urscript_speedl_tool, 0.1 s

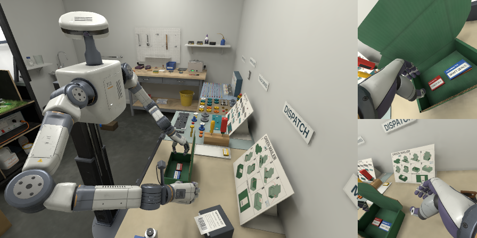R 41 599 521, 13 62 78, 99 0 -16, 36, tips 15 21 124, 21 73 125, 4 72 125, -13 73 122, -27 75 109. L 14 700 856, 0 100 0, -98 0 18, 42, tips 15 -18 125, 21 -76 126, 4 -75 125, -13 -76 122, -27 -79 110. Base. Camera 812, 0 47 88, 100 -1 0

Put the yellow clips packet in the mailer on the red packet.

speedl(in_tool([0.000, 0.000, 0.000, 0.00, 0.00, 0.00]), a=5) # right
rq_move(158) # right
set_thumb([0.000, 0.000, 0.000]) # right
set_index([0.000, 0.000, 0.000]) # right
set_middle([0.000, 0.000, 0.000]) # right
set_ring([0.000, 0.000, 0.000]) # right
set_little([0.000, 0.000, 0.000]) # right
speedl(in_tool([-0.227, -0.014, 0.000, 0.00, 0.00, 0.00]), a=5) # left
rq_move(142) # left
set_thumb([0.000, 0.000, 0.000]) # left
set_index([0.000, 0.000, 0.000]) # left
set_middle([0.000, 0.000, 0.000]) # left
set_ring([0.000, 0.000, 0.000]) # left
set_little([0.000, 0.000, 0.000]) # left
set_base([0.000, 0.000, 0.00])
